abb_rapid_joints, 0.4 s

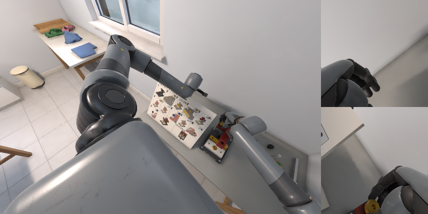R joints 45 30 -67 90 33 -50 36, 585 36 929, 0 0 -100, 79 62 0, 19, tips 16 29 123, 25 66 124, 6 63 123, -13 40 62. L joints 58 75 -89 111 31 -64 91, 576 321 976, -7 18 -98, -94 -34 1, 35, tips 16 -21 124, 26 -72 125, 6 -73 125, -13 -40 67. Torso joints 790. Base. Head 50 55. Camera 97 55 1534, 37 44 -82, 77 -64 0
T_ROB_R: MoveAbsJ [45.3,30.1,-67.0,90.5,32.8,-50.3,36.0], vmax, fine, tool0;
T_ROB_R: g_MoveTo 18.8;
T_ROB_R: Set_thumb [16.1,29.3,123.0];
T_ROB_R: Set_index [25.2,65.8,124.2];
T_ROB_R: Set_middle [5.6,63.4,123.2];
T_ROB_R: Set_ring [-13.2,40.0,62.1];
T_ROB_L: MoveAbsJ [58.3,74.9,-89.3,110.9,31.5,-63.6,90.8], vmax, fine, tool0;
T_ROB_L: g_MoveTo 34.5;
T_ROB_L: Set_thumb [16.5,-21.5,123.6];
T_ROB_L: Set_index [25.8,-72.4,124.6];
T_ROB_L: Set_middle [5.6,-72.6,124.7];
T_ROB_L: Set_ring [-13.1,-40.3,66.9];
Set_torso [790.4];
Set_base [0.0,0.0,0.0];
Set_head [50.3,55.0];

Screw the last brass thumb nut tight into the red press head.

T_ROB_R: MoveAbsJ [40.4,18.7,-63.8,86.1,9.2,-72.9,72.0], vmax, fine, tool0;
T_ROB_R: g_MoveTo 5.4;
T_ROB_R: Set_thumb [16.9,34.4,122.1];
T_ROB_R: Set_index [25.3,64.0,124.3];
T_ROB_R: Set_middle [5.6,61.8,123.2];
T_ROB_R: Set_ring [-13.2,40.0,61.4];
T_ROB_L: MoveAbsJ [58.4,74.8,-89.3,110.8,31.6,-63.7,90.8], vmax, fine, tool0;
T_ROB_L: g_MoveTo 34.4;
T_ROB_L: Set_thumb [16.6,-21.6,123.7];
T_ROB_L: Set_index [26.2,-72.3,124.6];
T_ROB_L: Set_middle [5.6,-72.9,125.0];
T_ROB_L: Set_ring [-13.1,-40.3,67.0];
Set_base [0.1,0.0,0.0];
